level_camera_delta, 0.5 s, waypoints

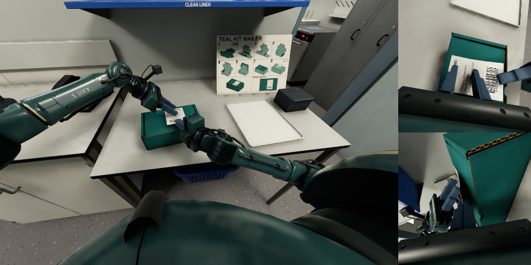R -73 323 360, -62 22 75, 6 97 -24, 0. L -103 319 434, 64 74 20, 29 2 -96, 28. Base. Head -17 46. Camera 415, 0 72 69, 100 0 0

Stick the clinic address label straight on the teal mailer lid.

R499500500500500500518 L500508500500500500500 B500500500 E501499
